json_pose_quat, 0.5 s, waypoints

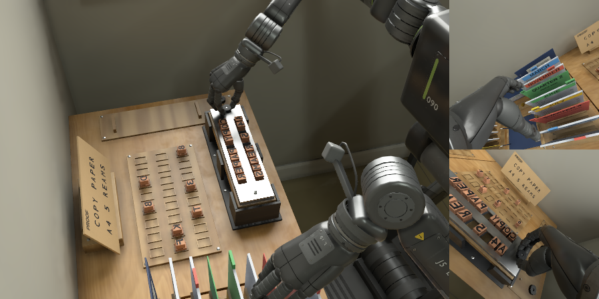R 407 -381 95, 0 0 -100, 100 5 -1, 15, tips 14 31 124, 24 61 126, 7 62 125, -10 41 61, -21 39 55. L 551 229 325, -1 0 -100, -100 0 1, 96, tips 15 12 123, 21 -106 124, 4 -106 125, -13 -107 122, -28 -104 102. Base. Camera 777 508 1015, -25 -61 -75, -93 37 1
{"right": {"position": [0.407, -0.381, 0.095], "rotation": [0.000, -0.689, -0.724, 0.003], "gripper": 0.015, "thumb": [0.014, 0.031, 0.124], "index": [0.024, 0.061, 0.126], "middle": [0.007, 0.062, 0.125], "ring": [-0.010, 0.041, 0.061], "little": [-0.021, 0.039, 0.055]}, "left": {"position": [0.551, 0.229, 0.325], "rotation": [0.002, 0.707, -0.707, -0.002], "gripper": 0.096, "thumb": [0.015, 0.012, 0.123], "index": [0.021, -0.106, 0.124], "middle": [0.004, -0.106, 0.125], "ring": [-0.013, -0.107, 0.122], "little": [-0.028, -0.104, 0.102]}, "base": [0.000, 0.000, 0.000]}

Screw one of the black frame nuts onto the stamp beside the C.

{"right": {"position": [0.409, -0.381, 0.095], "rotation": [0.000, -0.949, -0.315, 0.000], "gripper": 0.001, "thumb": [0.019, 0.060, 0.112], "index": [0.022, 0.046, 0.119], "middle": [0.006, 0.047, 0.118], "ring": [-0.010, 0.041, 0.057], "little": [-0.021, 0.040, 0.052]}, "left": {"rotation": [0.001, 0.707, -0.707, 0.000]}}
